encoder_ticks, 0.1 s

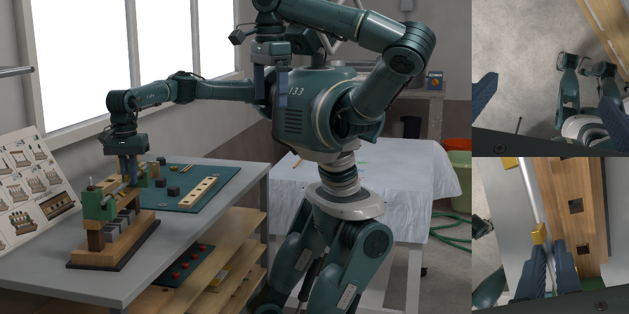R joints 97 6 -94 54 -80 91 -11, 565 -27 174, -4 2 -100, 86 -51 -5, 11. L joints -6 124 45 109 -43 107 -137, 300 297 419, 0 0 -100, 0 -100 0, 110. Torso joints 406. Base. Camera 778 1405 613, -33 -91 -26, -94 34 -2
3146,2117,974,2667,1138,3088,1922,11,1984,3460,2557,3291,1556,3269,484,110,406,0,0,2048

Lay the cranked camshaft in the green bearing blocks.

3143,2120,972,2678,1136,3084,1929,0,1984,3460,2557,3292,1556,3270,485,110,406,0,0,2048
